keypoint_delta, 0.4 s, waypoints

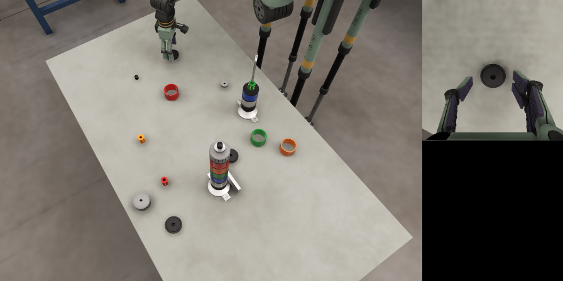R -184 1076 991, 1 100 0, -21 0 -98, 79. Base. Camera 1117, -1 89 45, 100 1 0

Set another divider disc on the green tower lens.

R501521498498499501499500501 B500500500
